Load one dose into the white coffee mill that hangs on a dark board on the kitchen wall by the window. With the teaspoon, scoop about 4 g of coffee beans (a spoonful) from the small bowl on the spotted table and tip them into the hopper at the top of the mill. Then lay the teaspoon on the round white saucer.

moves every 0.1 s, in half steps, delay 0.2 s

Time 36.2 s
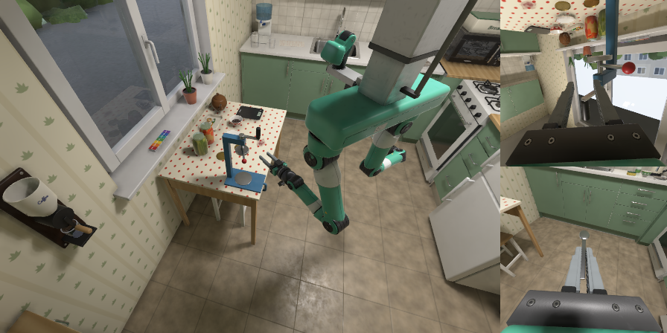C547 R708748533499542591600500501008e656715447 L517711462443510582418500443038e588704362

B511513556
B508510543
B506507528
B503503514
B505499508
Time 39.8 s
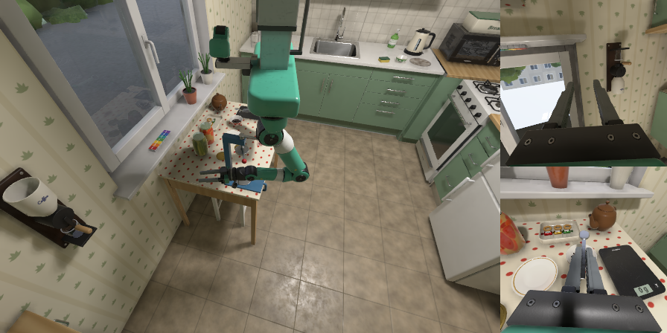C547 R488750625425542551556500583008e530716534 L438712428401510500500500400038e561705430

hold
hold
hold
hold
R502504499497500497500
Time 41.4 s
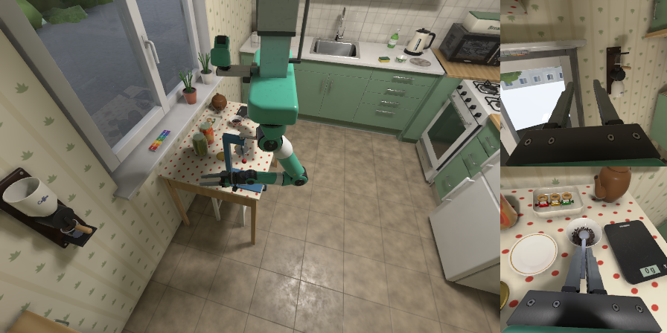C547 R492764623437565542556500583008e529723536 L438719428401510500500500400038e561713430

hold
R496504499493502496500
R491510498485504492500
R482518497473508487500
R478524496463510481500
R476528496457514481500
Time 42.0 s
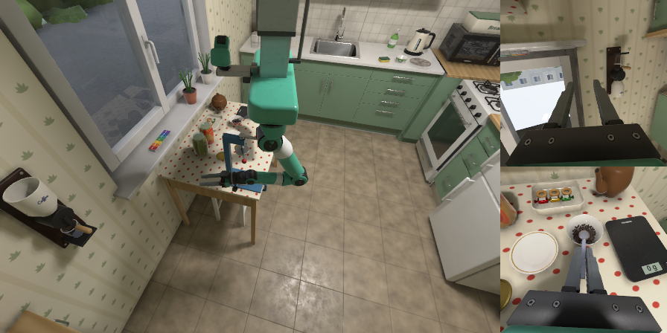C547 R491765622440569540557502582008e529723537 L438719428401510500500500400038e561713430

R477528498455516480500
R478524502454520484500
R481520506456522486500
R484518509466518491500
R482520511
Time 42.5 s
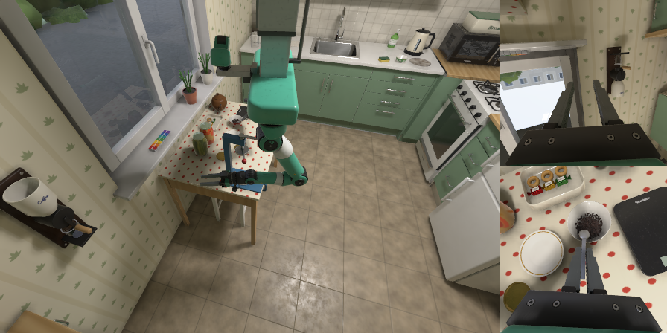C547 R487769622451583526564515576008e527721547 L438719428401510500500500400038e561713430

R483520513499500498500
R484520515520488503500
R484518517533480505500
R488516516541476507500
R494510514544476508500
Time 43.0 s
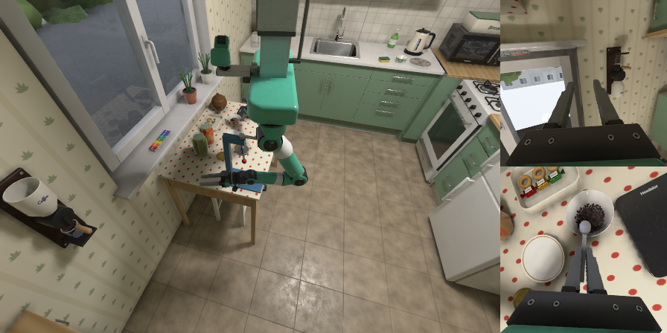C547 R484773624454587520568520571008e524719554 L438719428401510500500500400038e561713430

R499504511544478508500
R508492506536484508500
R515482502525490507500
R527476500507498502500
R534478501489504497500
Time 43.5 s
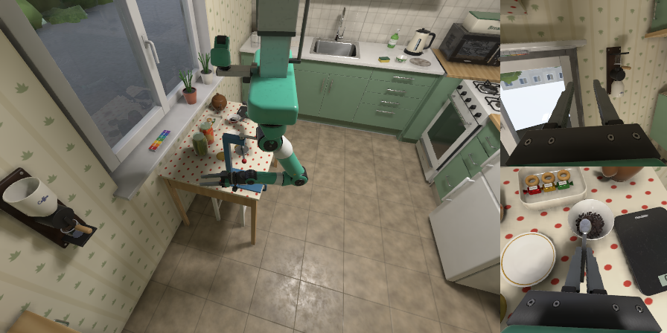C547 R483774626446577534557503582008e526721547 L438719428401510500500500400038e561713430

R536482502473512493500
R533486505462518492500
R523494506456522492500
R510502507454526490500
R498510509460524491500
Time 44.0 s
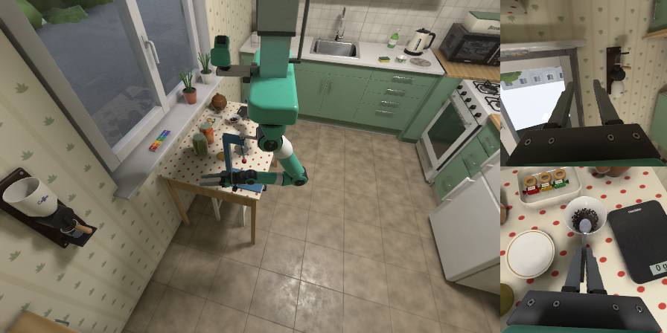C547 R489770627449581529561510579008e527721548 L438719428401510500500500400038e561713430

R488514510469520492500
R484516509489506497500
R479516508509494502500
R479516506528482504500
R478516504538478508500
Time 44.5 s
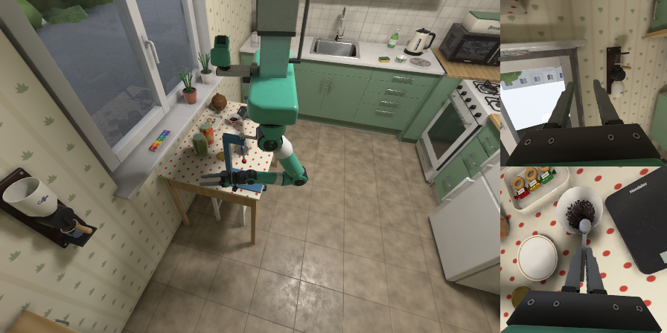C547 R488772629456588517570522568008e525717559 L438719428401510500500500400038e561713430

R482512501544476508500
R485506498544478508500
R492496494540482507500
R501486489531486508500
R510480485516492506500
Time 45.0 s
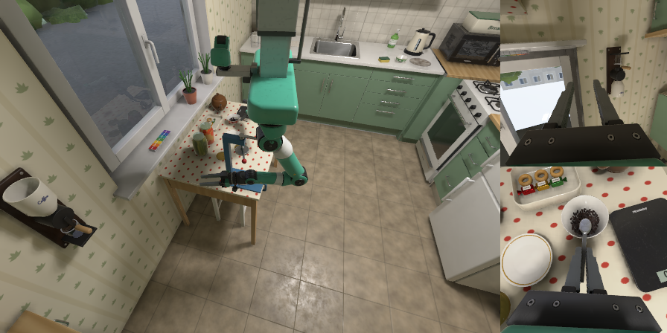C547 R484775629449580530559507580008e526720552 L438719428401510500500500400038e561713430

R515478481502498501500
R522478481486506496500
R524482481473512493500
R519488486462518492500
R510496491458522491500
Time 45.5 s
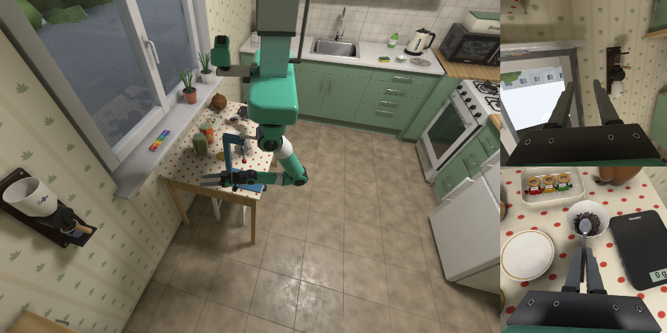C547 R486771626446576535556502583008e527722545 L438719428401510500500500400038e561713430

R501504498456526492500
R495510504456526492500
R490514507467522493500
R486514510
R484514511498502499500
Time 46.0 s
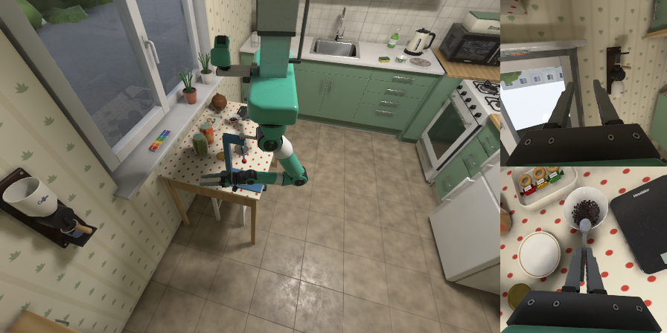C547 R488771625455587519568520570008e526720553 L438719428401510500500500400038e561713430

R484514509511492503500
R484514509523484506500
R484512509529480506500
R486510508533480505500
R488508508535480507500
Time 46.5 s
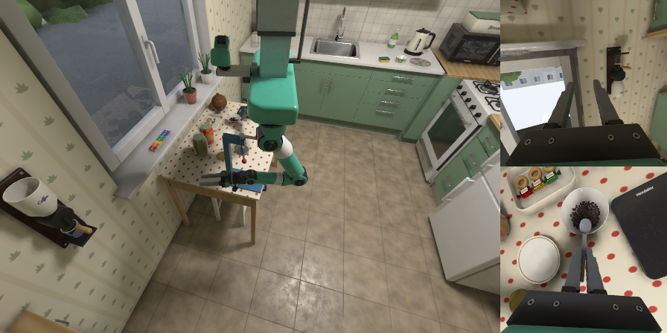C547 R485773627454587520568520571008e524718556 L438719428401510500500500400038e561713430

R491508505536484510500
R498508501536486517500
R507510494538490522500
R514514490537492529500
R515516487537494535500
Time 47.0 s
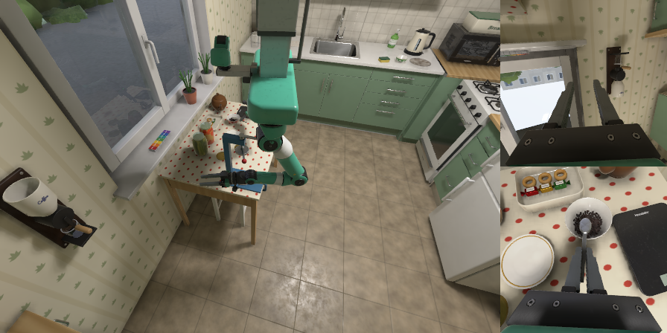C547 R483775628446578532558507581008e526721550 L438719428401510500500500400038e561713430

R518518489536498538500
R516516491531500535500
R515512494523502531500
hold
hold
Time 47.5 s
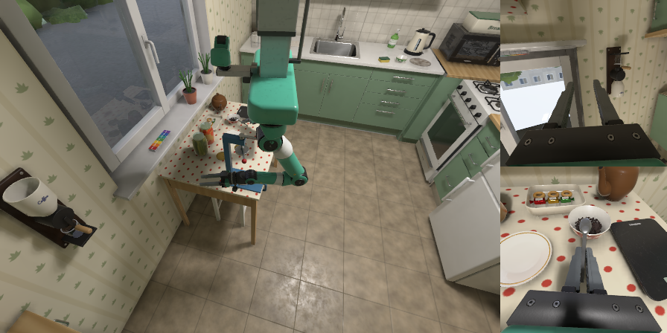C547 R486778626430555546555500584008e529723541 L438719428401510500500500400038e561713430

R502500501503500503500
R500500500502500501500
hold
hold
R500500500
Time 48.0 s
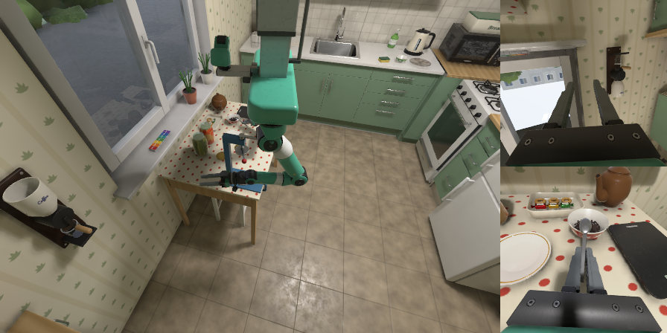C547 R487779625427548548555500583008e530723541 L438719428401510500500500400038e561713430

hold
R501500502501500502500
R501500502504500505500
R500500500507500509500
R502500499508500514500
R502500499511500516500
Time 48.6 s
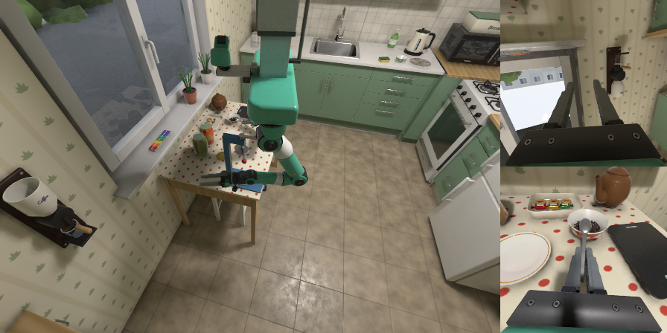C547 R487779626426547549555500583008e530723541 L438719428401510500500500400038e561713430

R502500499511500516500
R501498502510500514500
R501496502508500512500
R500496500507500510500
R498494501507500509500
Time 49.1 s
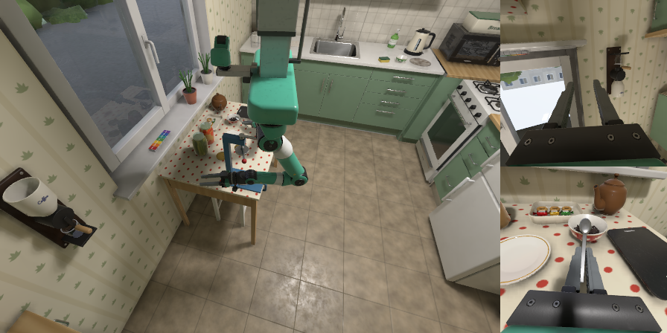C547 R487779625423537551555500583008e531722544 L438719428401510500500500400038e561713430

R498494501504500507500
R497494503504500505500
R495492504
R493490504500500500500
R491488505
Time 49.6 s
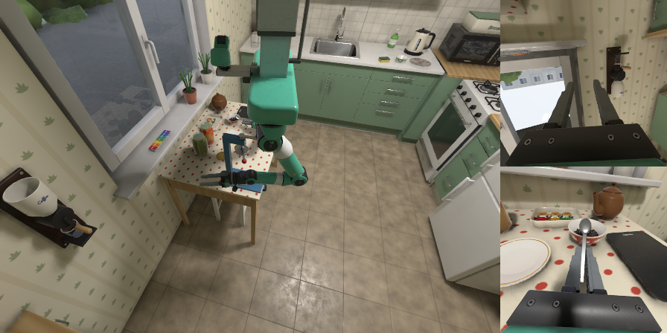C547 R487778626421531553555500583008e531722546 L438719428401510500500500400038e561713430

R489488505
R491484507
R491480507
R493478506
R493482504
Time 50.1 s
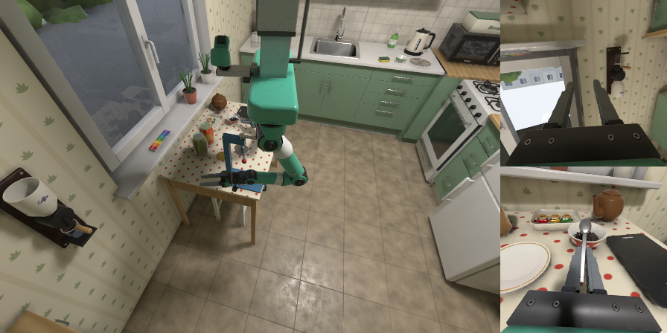C547 R485776627421531553555500583008e531722545 L438719428401510500500500400038e561713430

R494488502
hold
hold
hold
hold
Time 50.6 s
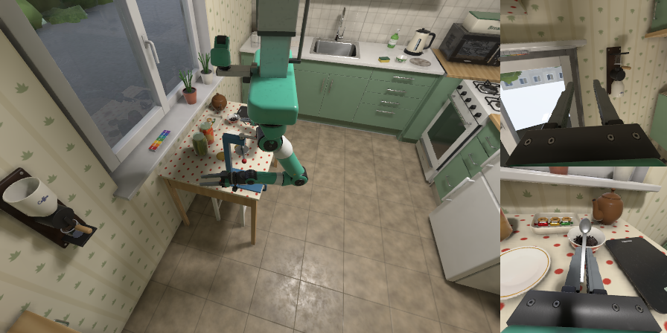C547 R484773627421531553555500583008e530722543 L438719428401510500500500400038e561713430

R510500497500506500500
R519502494500512500500
R537506489498524499500
R552510485498534499500
R565512481497542497500
R575512478497548497500
R579512477497550497500
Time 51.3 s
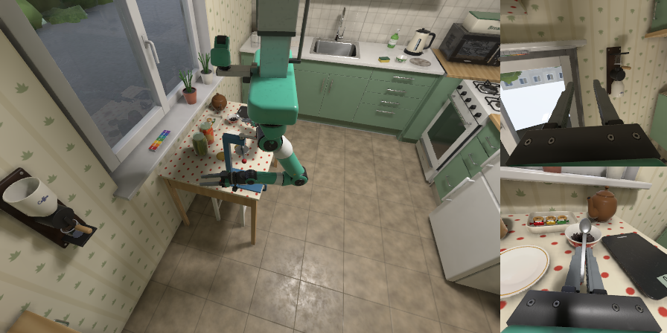C547 R487773626424531557561500580008e530723537 L438719428401510500500500400038e561713430

R578514475497550497500
R574516476498548499500
R567518479498542499500
R551522483498532499500
R535526490498522499500
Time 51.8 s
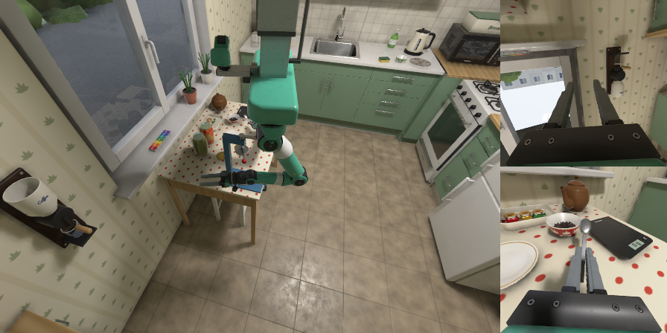C547 R502776622448534578583500556008e528724522 L438719428401510500500500400038e561713430

R517528495
R508532498
R502534499
R500534500
R500534500
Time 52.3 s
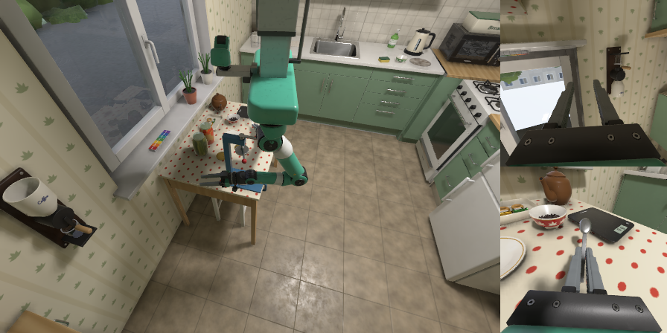C547 R509780620460536585591501542008e528723518 L438719428401510500500500400038e561713430

R500532500
R499528498
R501520498
R499512498
R500506500500500500518
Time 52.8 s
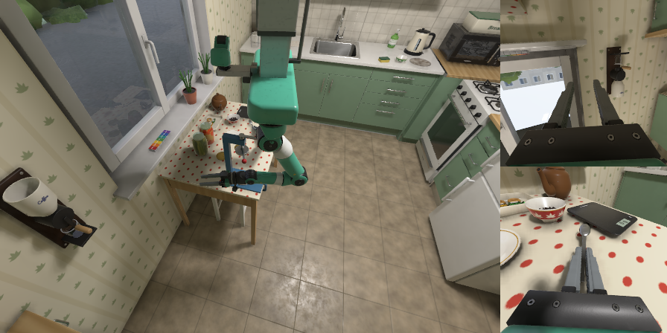C547 R509786620460536585591501542008e528724523 L438719428401510500500500400038e561713430

hold
hold
R500500500
hold
hold
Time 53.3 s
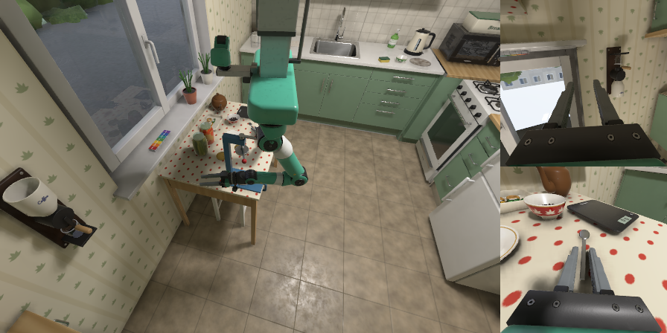C547 R509788620460536584591500542020e529724524 L438719428401510500500500400038e561713430

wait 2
R500488500
R500474500
R498450501501498498500
R494428502501496498500
R483416505502488493500
R467414509504480491500
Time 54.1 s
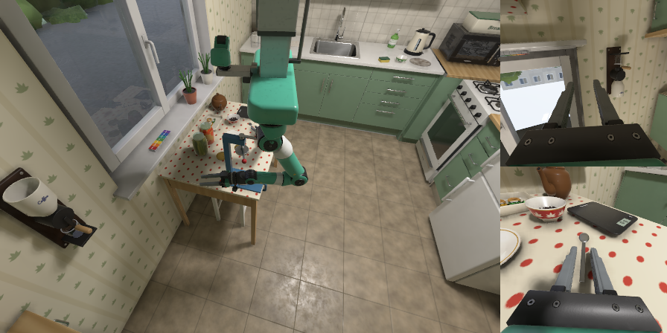C547 R509785620460536584591500542026e528724522 L438719428401510500500500400038e561713430

R448430513506468484500
R430450516508458477500
R416472518508448471500
R409486518509440466500
R408494514508438462500
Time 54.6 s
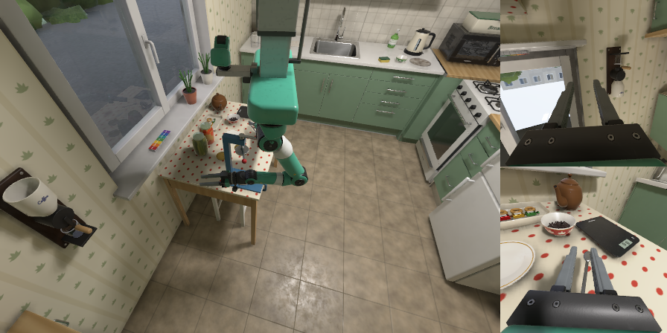C547 R503772621453537580585494552026e528723517 L438719428401510500500500400038e561713430

R413500508507436460500
R418504505507438459500
R426506503505438459500
R432506503504440457500
R440506501504440455500
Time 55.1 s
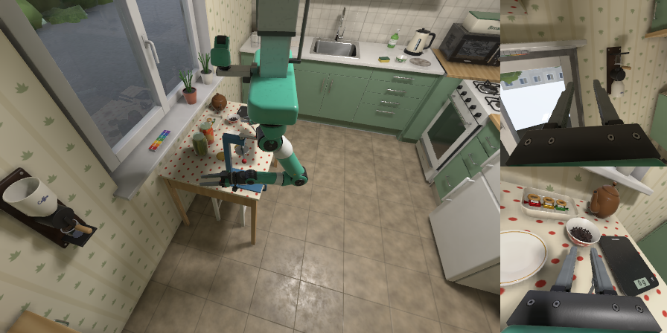C547 R485770624434547559553473580026e529724529 L438719428401510500500500400038e561713430

R448504500503442451500
R457502502505444451500
R466498504503450453500
R474496503502456458500
R482496503503466466500
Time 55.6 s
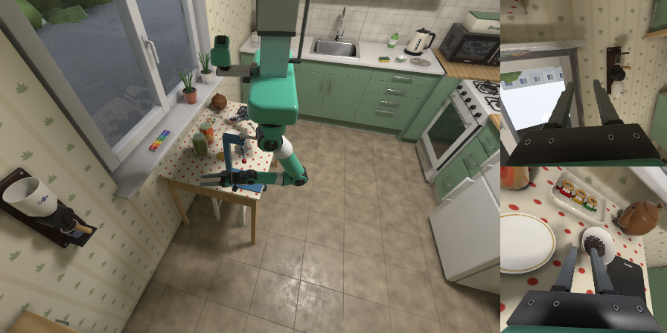C547 R474771624433566535509461592026e526722544 L438719428401510500500500400038e561713430

R488496503501476475500
R494498502501486483500
hold
hold
hold
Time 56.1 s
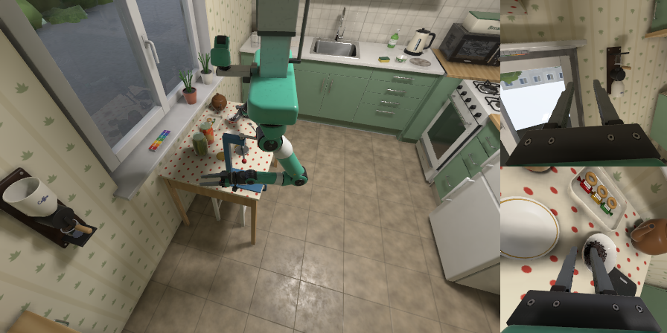C547 R470770625443579522480461590026e522719554 L438719428401510500500500400038e561713430

hold
R501506502
R499512504
R498524507499500502500
R497534511
R498540513
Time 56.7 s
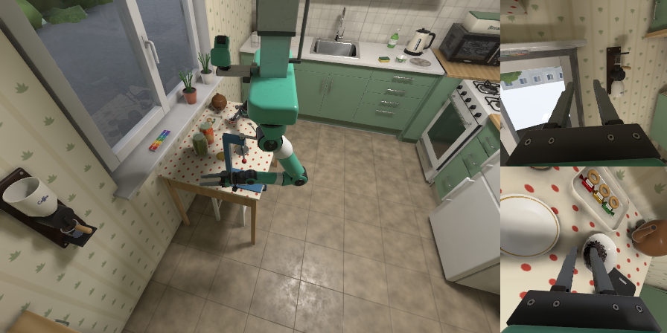C547 R470771625444580522478461589026e522719554 L438719428401510500500500400038e561713430

R498538513
R499534511
R499530511
R498522509
R498516507
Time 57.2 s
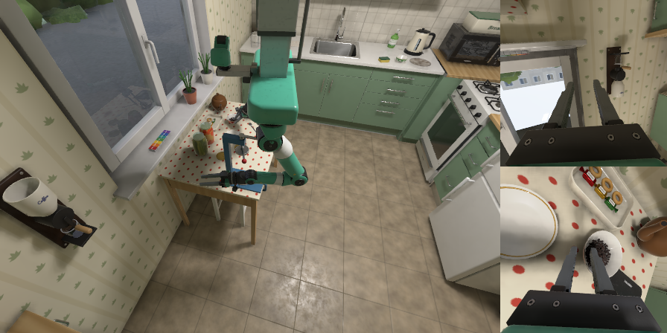C547 R470777627443579521479461590026e521718557 L438719428401510500500500400038e561713430

hold
hold
hold
hold
R500500500500500500494
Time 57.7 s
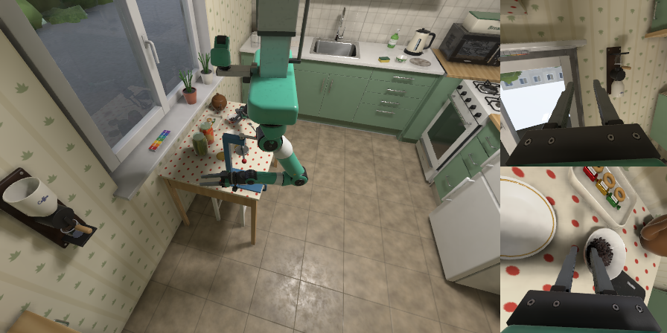C547 R470780628443579521479461590026e521717559 L438719428401510500500500400038e561713430

hold
R500500500500500500494
hold
R500502500500500500495
hold
R500502500500500500497
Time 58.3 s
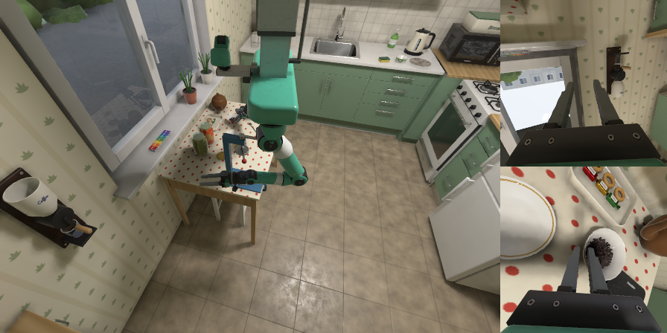C547 R470780629443579521479461590015e521717559 L438719428401510500500500400038e561713430

R500500500
R500500500500500500497
hold
hold
R500500500500500500504
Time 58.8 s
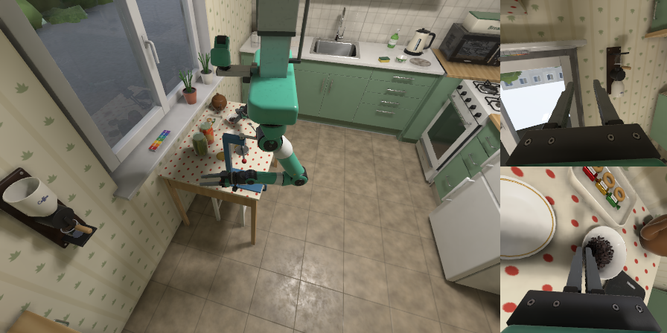C547 R470781629443579521479461590004e521717559 L438719428401510500500500400038e561713430

hold
hold
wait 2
R501500498499500498490
R503498497
R508496491
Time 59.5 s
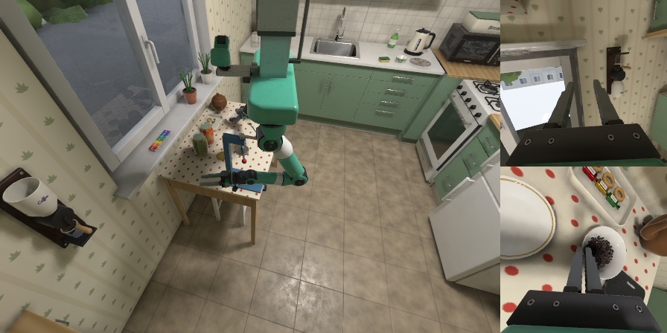C547 R470780629443579521479461590004e521717559 L438719428401510500500500400038e561713430

R515494487
R524494481
R530494475
R535496471
R535498469
